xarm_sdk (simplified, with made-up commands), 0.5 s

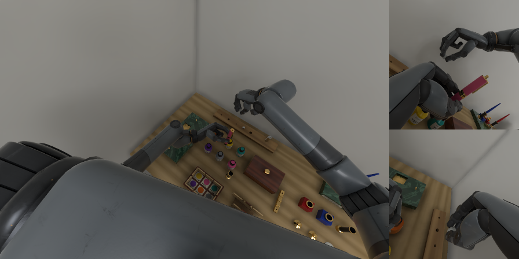R 584 -28 172, 1 -1 -100, 62 79 0, 6, tips 16 32 124, 24 54 125, 6 56 124, -13 42 57. L 440 -12 143, -17 -98 -1, -98 17 -1, 8, tips 17 -34 123, 25 -59 125, 6 -59 124, -14 -42 56. Base. Head 20 60. Camera 113 23 729, 47 17 -87, 34 -94 0
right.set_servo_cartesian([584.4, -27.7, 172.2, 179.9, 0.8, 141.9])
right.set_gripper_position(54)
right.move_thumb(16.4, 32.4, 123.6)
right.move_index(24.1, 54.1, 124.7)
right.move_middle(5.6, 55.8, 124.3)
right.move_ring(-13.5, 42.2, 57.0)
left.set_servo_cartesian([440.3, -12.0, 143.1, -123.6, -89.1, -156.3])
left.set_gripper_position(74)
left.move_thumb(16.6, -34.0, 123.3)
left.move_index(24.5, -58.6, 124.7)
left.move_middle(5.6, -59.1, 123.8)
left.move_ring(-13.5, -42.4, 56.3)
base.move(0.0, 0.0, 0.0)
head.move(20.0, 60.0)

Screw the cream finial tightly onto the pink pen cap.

right.set_servo_cartesian([494.0, -20.1, 246.7, 179.9, 0.5, 126.9])
right.set_gripper_position(0)
right.move_thumb(17.8, 44.1, 120.4)
right.move_index(23.2, 47.9, 122.4)
right.move_middle(5.6, 50.1, 121.5)
right.move_ring(-13.3, 41.8, 57.1)
left.set_servo_cartesian([440.2, -12.0, 143.1, -126.0, -89.1, -153.9])
left.set_gripper_position(0)
left.move_thumb(19.9, -55.9, 115.4)
left.move_index(23.6, -45.9, 120.1)
left.move_middle(5.6, -49.5, 119.2)
left.move_ring(-13.3, -41.6, 56.8)
head.move(19.9, 59.9)
